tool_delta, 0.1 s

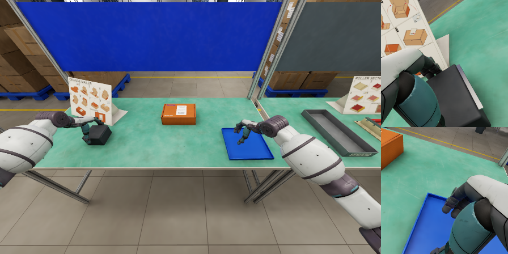R 302 611 528, -29 96 1, 8 1 100, 76, tips 21 10 153, 30 106 155, 6 107 154. L -629 622 569, 1 100 1, 0 1 -100, 119, tips 21 21 148, 30 -136 150, 6 -138 150. Base. Head 0 45. Camera 689, 0 71 71, 100 0 0

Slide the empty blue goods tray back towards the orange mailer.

R500500500500500500501t500500500i500500500m500499500 L500500500t500489505i500507503m500511504 B500500500
